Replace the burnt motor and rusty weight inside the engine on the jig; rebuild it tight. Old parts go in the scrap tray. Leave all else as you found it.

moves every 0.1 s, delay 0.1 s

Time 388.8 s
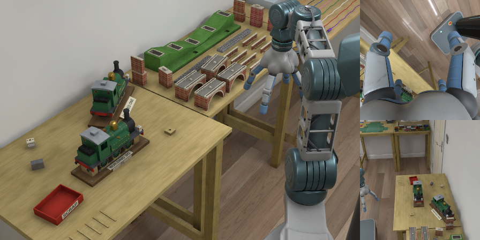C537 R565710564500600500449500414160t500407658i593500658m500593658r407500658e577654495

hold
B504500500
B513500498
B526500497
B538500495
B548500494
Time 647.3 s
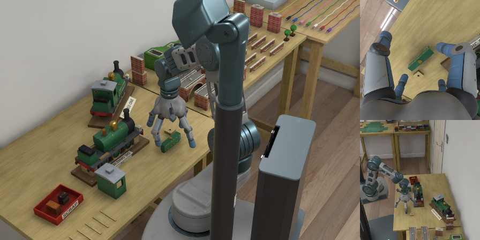C537 R484764584500600500421500562160t500406657i562500657m500593658r438500658e518657537

hold
hold
R500507500
R500515500
R500518500
R500516501
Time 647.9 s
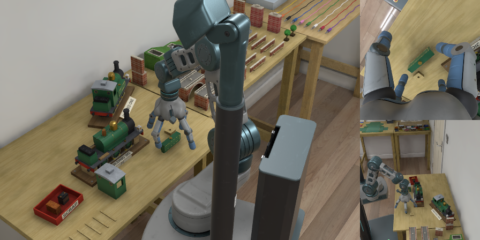C537 R484767584500600500421500562160t500406657i562500657m500593658r438500658e517657538

R501509500
hold
R500500500
hold
hold
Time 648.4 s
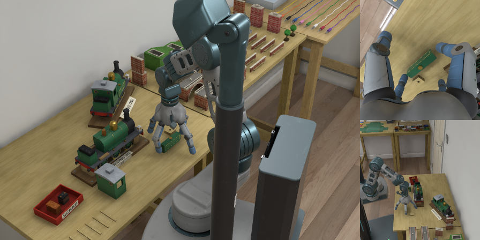C537 R484771584500600500421500562160t500406657i562500657m500593658r438500658e516658541

Ri485500500r516500500
hold
Ri486500500r515500500
Ri488500500r514500499
Ri487500500r515500499
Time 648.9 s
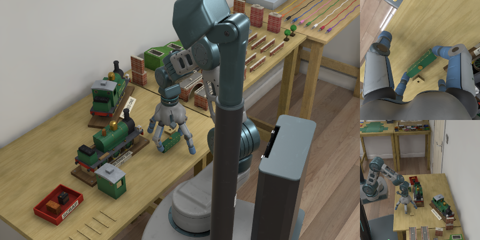C537 R484771585500600500421500562160t500406657i552500658m500593658r449500659e516658541

hold
Rr514500498
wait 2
R500494500
R500487500
R499477500
R498468499
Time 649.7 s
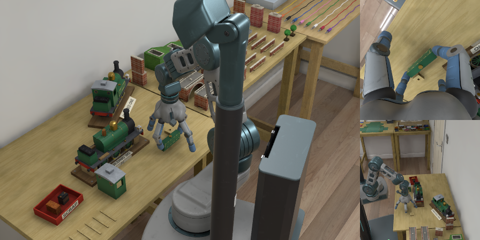C537 R484767584500600500421500562160t500406657i552500659m500593658r450500659e517658539

R494457497
R489451495
R481450492
R473454489
R464463484
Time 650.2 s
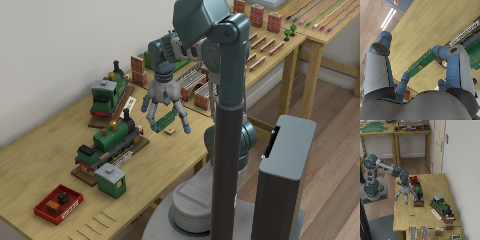C537 R478744582500600500422500562160t500406657i552500659m500593658r450500659e521654530

R456473481499499500500
R451486479
R449498478
R450511478
R454519480499500500500
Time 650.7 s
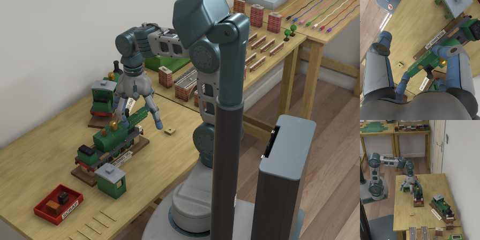C537 R455736572500600500421500561160t500406657i552500659m500593658r450500659e514654531

R467526485
R480529491
R492526496
R498520499e494505505
R500511500e499504503
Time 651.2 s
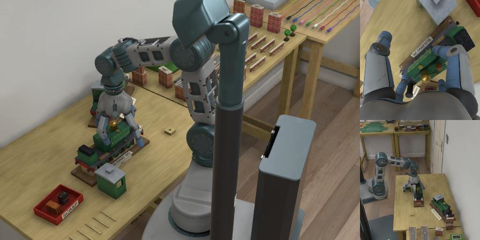C537 R442749566501600499421501561160t500406657i552500659m500593658r450500659e501655536

R501504500
hold
hold
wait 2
R500501500
R499503501
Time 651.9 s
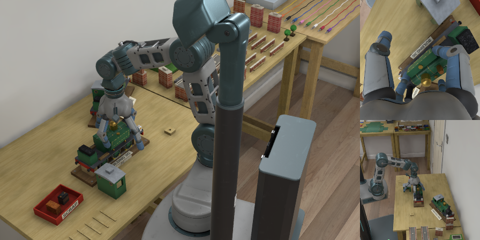C537 R442751566500600499421501561160t500406657i552500659m500593658r450500659e501656537

R500505501
R500505500
R500504500
R500504500
R500504500
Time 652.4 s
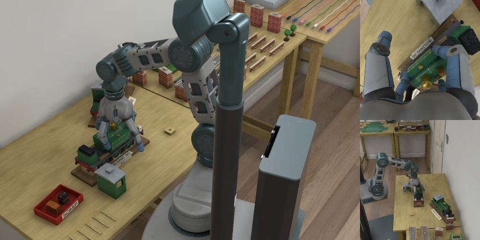C537 R442753567500600499421501561160t500406657i552500659m500593658r450500659e500657537

R500504499
hold
hold
hold
Ri514500500r484500500
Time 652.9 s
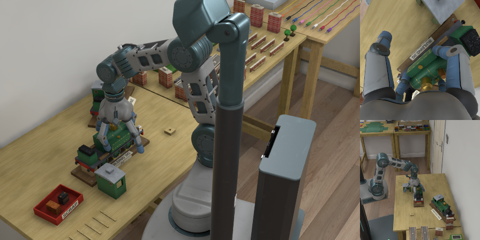C537 R442754567500600499421501561160t500406657i552500659m500593658r450500659e499657537

Ri518500500r482500500
Ri518500499r482500499
Ri506500498r493500498
Ri497500499r502500499
Ri494500499r505500499
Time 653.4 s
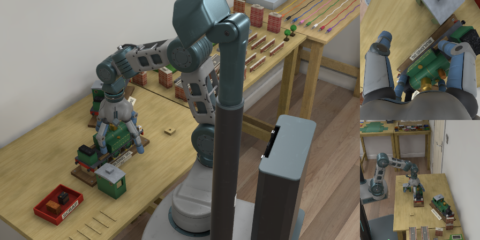C537 R442754566500600499421501561160t500406657i568500659m500593658r433500658e499657537

Ri495500499
hold
hold
hold
R500493500
R500483500
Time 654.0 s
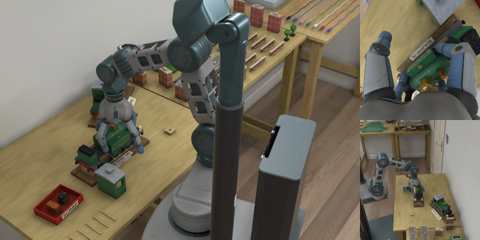C537 R442754566500600499421501561160t500406657i562500657m500593658r437500658e499657537

R500473500
R500468499500498500500
R499471492500490500500
R498479482500481500500
R496491468500473500500
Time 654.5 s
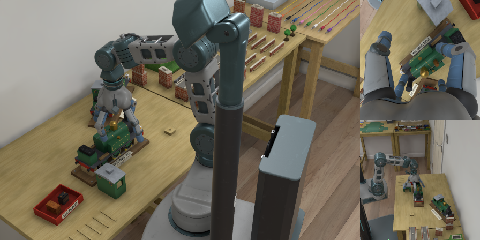C537 R442742565500600499418501557160t500406657i562500657m500593658r437500658e504655535

R495501457500470500500
R494509450500469500500
R494513449500470500500
R495518454500474500500
R496520461500479500500
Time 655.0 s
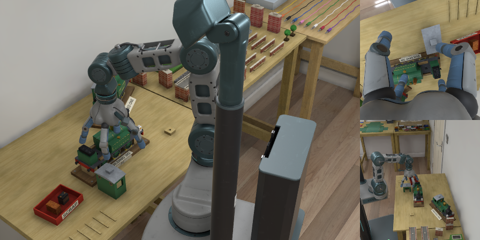C537 R439742544500600500400500508160t500406657i562500657m500593658r437500658e506654530

R497518474500487500500
R499514486
R500509494499499500500
hold
hold
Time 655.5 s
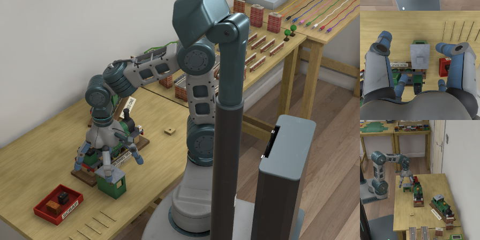C537 R438751532500600500401500487160t500406657i562500657m500593658r437500658e503654530

hold
hold
R500504500t500512500i496500500m500488500r505500500
R500508500
R500510500t500511500m500490499
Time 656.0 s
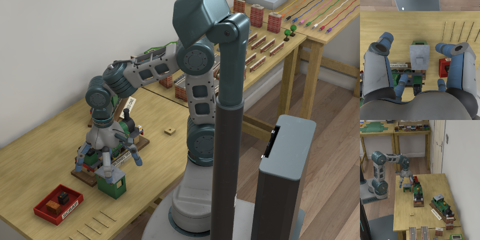C537 R438752531500600500401500487155t500413658i560500657m500587659r440500658e503654530

R500510500t500511500m500491499
R500511500t500511500m500490499
R500511500t500511500m500489500
R500510500t500511500m500488500
R501510500t500511500m500488500
